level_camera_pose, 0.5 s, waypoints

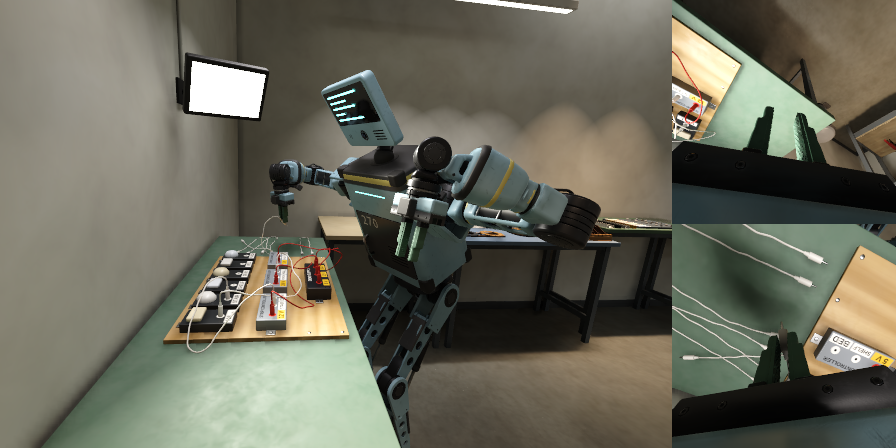R -214 295 1414, 8 99 9, 70 1 -71, 11. L 161 199 668, -17 98 -11, 54 0 -84, 27. Base. Camera 443, 1 21 98, 100 -5 0
R446574604508599509570501429011 L540550417483598489554500416027 B500500500

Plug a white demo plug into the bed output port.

R446572593494599486595501470002
